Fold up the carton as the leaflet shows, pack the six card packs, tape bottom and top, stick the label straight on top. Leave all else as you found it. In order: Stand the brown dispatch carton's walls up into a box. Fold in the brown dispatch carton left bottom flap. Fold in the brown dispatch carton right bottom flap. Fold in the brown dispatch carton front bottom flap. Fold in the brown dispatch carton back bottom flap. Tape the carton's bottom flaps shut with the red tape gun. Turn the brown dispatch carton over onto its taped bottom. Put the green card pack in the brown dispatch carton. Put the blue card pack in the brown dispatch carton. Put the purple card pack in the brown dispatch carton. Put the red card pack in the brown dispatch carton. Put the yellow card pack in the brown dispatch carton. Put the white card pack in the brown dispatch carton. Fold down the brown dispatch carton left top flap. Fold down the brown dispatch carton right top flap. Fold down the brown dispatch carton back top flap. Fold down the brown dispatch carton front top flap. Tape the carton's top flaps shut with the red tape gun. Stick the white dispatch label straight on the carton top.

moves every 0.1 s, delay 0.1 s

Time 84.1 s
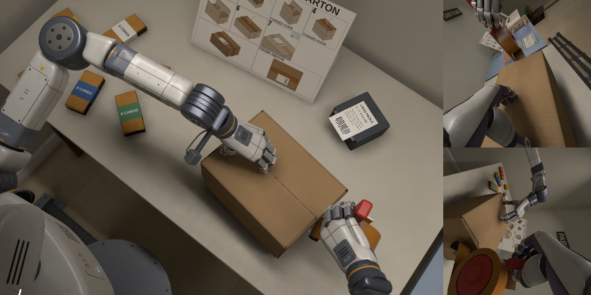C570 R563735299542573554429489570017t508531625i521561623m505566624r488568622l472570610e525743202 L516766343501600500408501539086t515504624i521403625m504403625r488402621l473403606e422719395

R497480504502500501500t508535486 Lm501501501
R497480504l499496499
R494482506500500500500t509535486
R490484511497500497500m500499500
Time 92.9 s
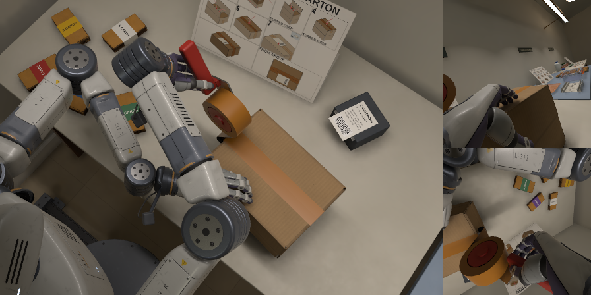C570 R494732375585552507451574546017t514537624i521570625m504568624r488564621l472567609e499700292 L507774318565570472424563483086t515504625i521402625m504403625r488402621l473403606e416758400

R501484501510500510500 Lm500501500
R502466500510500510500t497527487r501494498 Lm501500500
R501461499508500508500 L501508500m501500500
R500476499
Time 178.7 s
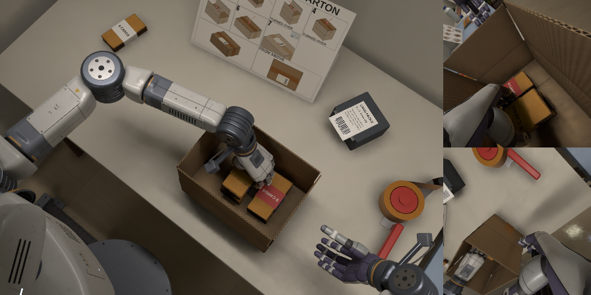C570 R558762296424521561516598487096t515488623i521605625m504606626r487607622l472604602e529740214 L518802345481597515425476561060t516491625i521416626m504416625r488417621l472419609e436745387

Lt500504500i500496500m500495500r500495500l500495500
Lt500506500i500493500m500492500r500491500l500489499
Li500494500m500495500r500493500
L500500500t499503500i500497500l501496500
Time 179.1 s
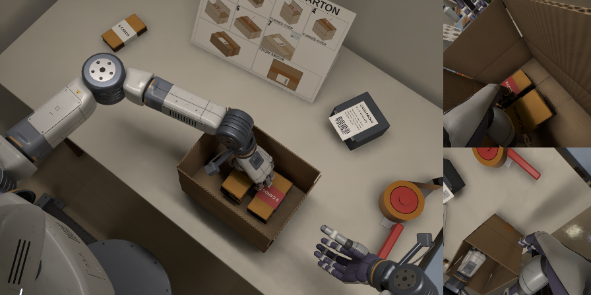C570 R558762296424521561516598487096t515488623i521605625m504606626r487607622l472604602e529740214 L518804345481597515425476561072t516497625i521410626m504410625r488410621l472410608e436747387

hold
Ll500499500
Lt500499500
hold
L499500500
hold
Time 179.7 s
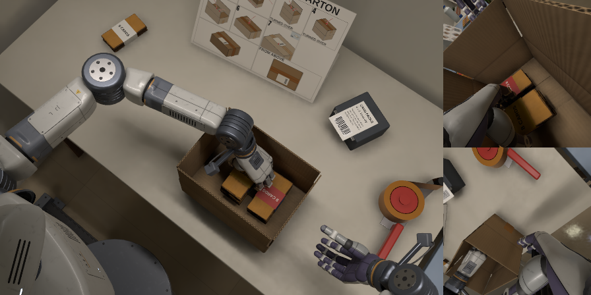C570 R558762296424521561516598487096t515488623i521605625m504606626r487607622l472604602e529740214 L518804345481597515425476561074t515498625i521408626m504409625r488408621l473407608e436747387

hold
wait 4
L500495500
L500472501
L500446501e500471500
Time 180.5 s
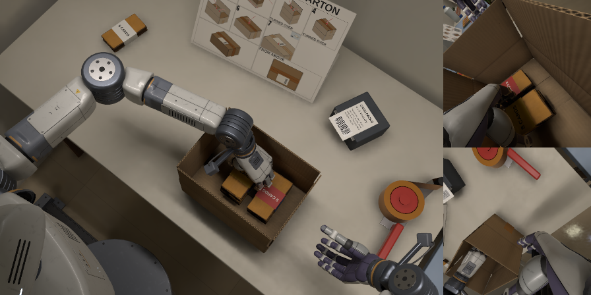C570 R558762296424521561516598487096t515488623i521605625m504606626r487607622l472604602e529740214 L518802345481597515425476561074t515498625i521408626m504409625r488408621l473407608e436747388

L500432500e500462498
L500431499t500506500i500494500m500494500r500494500l500495498
L497436503500499500500
L493443511500495500500
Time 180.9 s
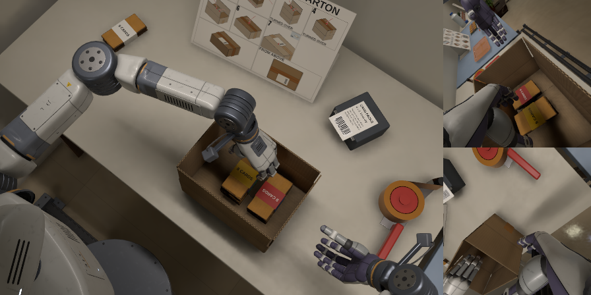C570 R558762296424521561516598487096t515488623i521605625m504606626r487607622l472604602e529740214 L517775345482597515424476561081t515501625i521405626m504406625r488404621l473404607e436733387

L480462527500482498500e471477518
L468480542499469496500e451484532
L459492553499463494500e439489536
L458496555499462494500
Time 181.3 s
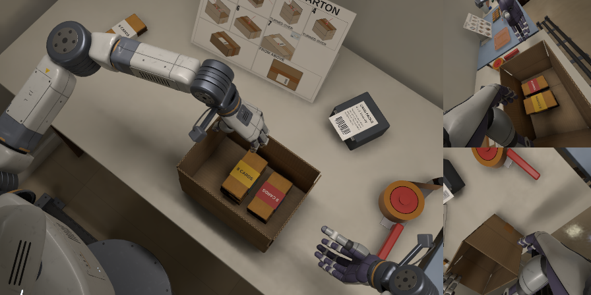C570 R558762296424520561516598487096t515488623i521605625m504606626r487607622l472604602e529740214 L508761358482598509408480535086t515504625i521402626m504403625r488402621l473402606e424724394

L458498554499462495500
L458501553498462495500
L459507553499463496500e445503514
L459514553500464498500e453504509
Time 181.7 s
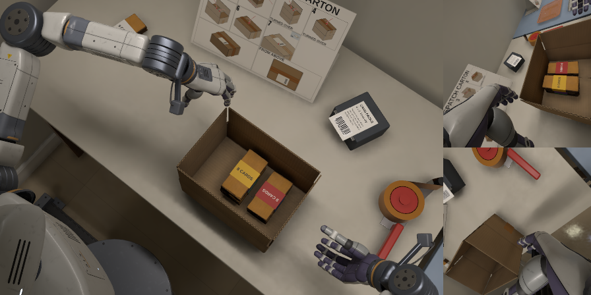C570 R558762296424520561516598487096t515488623i521605625m504606626r487607622l472604602e529740214 L491760381489599498402489481086t515504625i521402626m504403625r488402621l473402606e399723406

L461520551500465500500e460506506
L462525550500465500500e465509504
L462528550500465501500e468512503
L461529550500465501500e473511501
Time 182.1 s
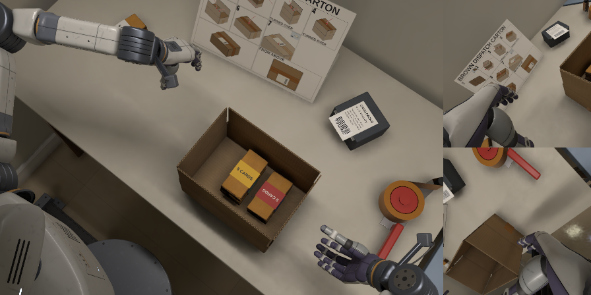C570 R558762296424521561516598487096t515488623i521605625m504606626r487607622l472604602e529739214 L475769403493599493425490435086t515504625i521402626m504403625r488402621l473402606e380726409

L462528549500465501500
L462527549501465501500
L461528550501465501500
L461529549500465500500
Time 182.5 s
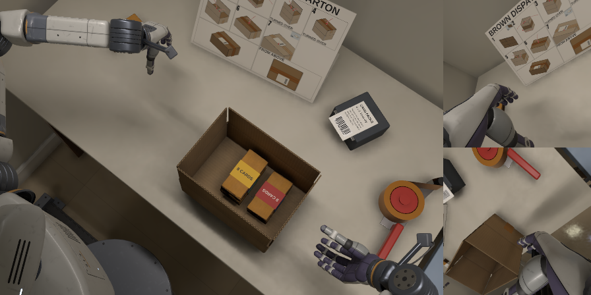C570 R558762296424521561516598487096t515488623i521605625m504606626r487607622l472604602e529740214 L460781424497599490466489406086t515504625i521402626m504403625r488402621l473402606e370731410

L462529549500465500500e491510500
L462528549501465501500e495507500
L462527549501465501500e498507500
L461528550500465501500e503509501
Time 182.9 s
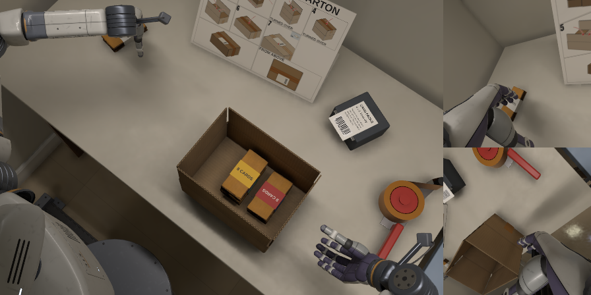C570 R558762296424521561516598487096t515488623i521605625m504606626r487607622l472604602e529739214 L444793446502599489517489402086t515504625i521402626m504403625r488402621l473402606e365736410

L462528549500466500500e507511502
L464526546501468500500e510510502
L477517529501479500500
hold
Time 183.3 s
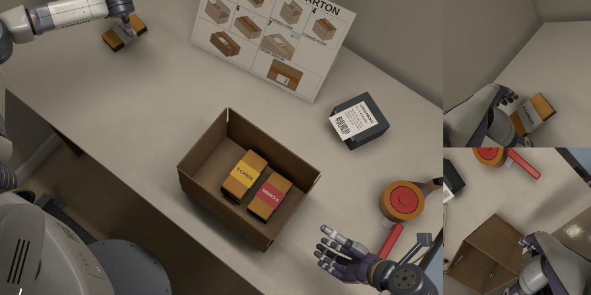C570 R558762296424521561516598487096t515488623i521605625m504606626r487607622l472604602e529739214 L429804466507599491560489421086t515504625i521402626m504403625r488402621l473402606e368740411

hold
hold
hold
hold
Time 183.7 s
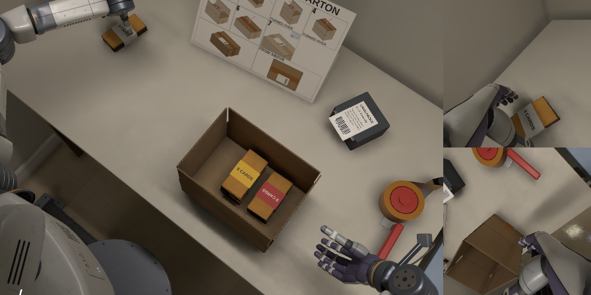C570 R558762296424521561516598487096t515488623i521605625m504606626r487607622l472604602e529739214 L429804466507599492562489422086t515504625i521402626m504403625r488402621l473402606e369741411

hold
L500500500
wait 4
L500513499
L500526499
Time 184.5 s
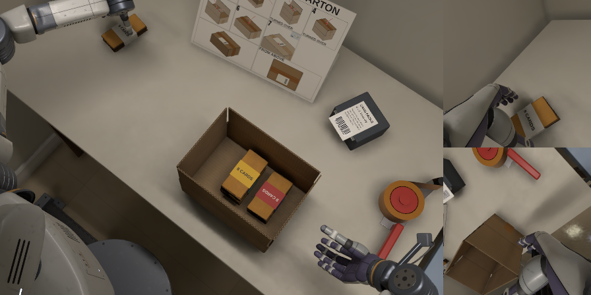C570 R558762296424521561516598487096t515488623i521605625m504606626r487607622l472604602e529739214 L429805467507599492562489422086t515504625i521402626m504403625r488402621l473402606e369741411

L500533499
L500530500t500495500i500505500m500506500r500507500l500505502
L500519499t500489500i500511500m500512500r500513500l500510504
L500507499t500490500i500511500m500512500r500513500l500509503
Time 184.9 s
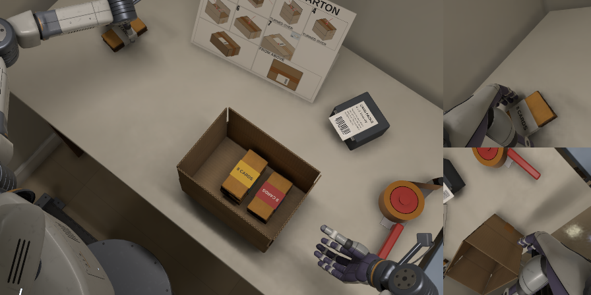C570 R558762296424521561516598487096t515488623i521605625m504606626r487607622l472604602e529739214 L429817466507599492562489422083t515502625i521404626m504404625r488404621l473403606e370745411

L500501500t500490500i500510500m500505500r500505500l500508501
Lt500497500i500504500m500504500r500503500
Lt500502500i500499500m500501500r500504500l500504500
Lt500497500i500501500m500502500
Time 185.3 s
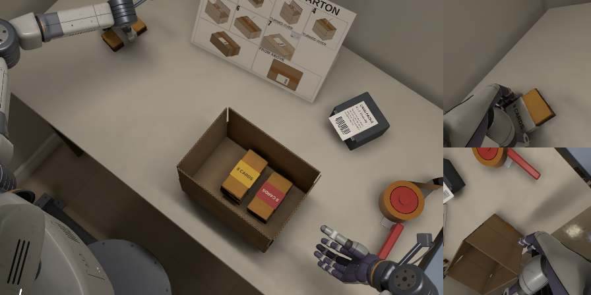C570 R558762296424521561516598487096t515488623i521605625m504606626r487607622l472604602e529739214 L429818466507599492562489422062t515492625i521415626m504415625r488415621l473415609e370746411

Lt500489500i500504500m500502500
Lt500486499i500506499m500503499
L503490497500502500500m500504499r500502500
Re500501500 L508468490500506500500t500486499i500508499m500506499r500503500l500503500e494485499
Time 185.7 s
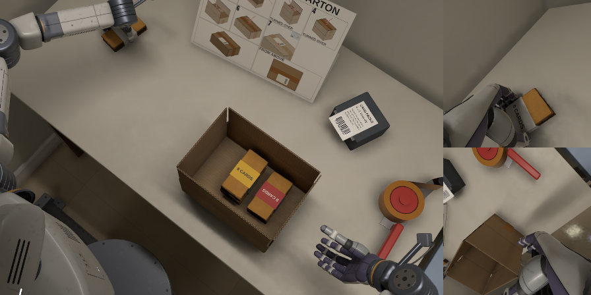C570 R558762296424521561516598487096t515488623i521605625m504606626r487607622l472604602e529739214 L429818466507599492562489422060t516491625i521416626m504416625r488417621l473417609e370746411

L517454479500513500500i500509500m500507500
L529457465500522500500l500503500
L538465455500528500500
L540470452500531501500i499507500m500505499e500486499
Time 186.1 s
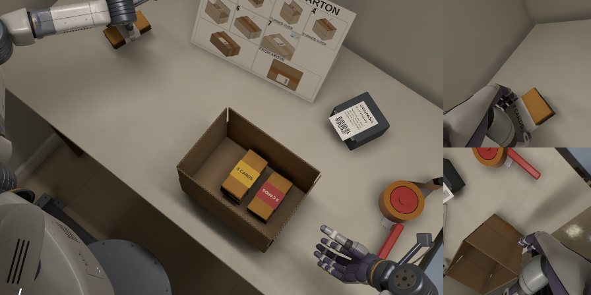C570 R558762296423521561516598487096t515488623i521605625m504606626r487607622l472604602e529740214 L435803457505599491546490412059t516491625i521417625m504417626r487418622l473420609e367740411

L541470452499531500500t499487499
L541469452499531500500
L541469452499531500500
L542470451500531500500e517486500
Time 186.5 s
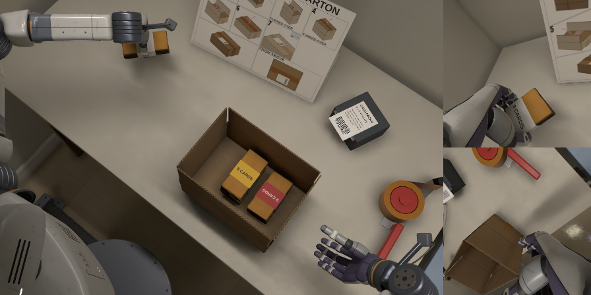C570 R558762296424521561516598487096t515488623i521605625m504606626r487607622l472604602e529740214 L452790437500599490504490401059t516491625i521417626m504417625r487418622l473420609e369735410

L541470452500531500500e521484499
L541470452499531500500e522486499
L541470452499531500500e526486498
L541470451499531499500e528486497
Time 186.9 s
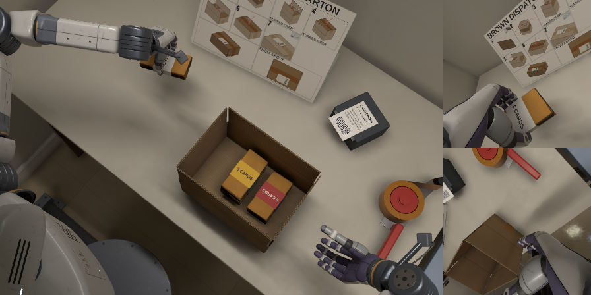C570 R558762296424521561516598487096t515488623i521605625m504606626r487607622l472604602e529740214 L468778416495599491459490409059t516492625i521417626m504418625r487418622l473420609e377729410

L541470451500531499500e531486495
L541471451500531500500e533488494
L541475451499531500500e537490492
L542482450499531500500e540493490
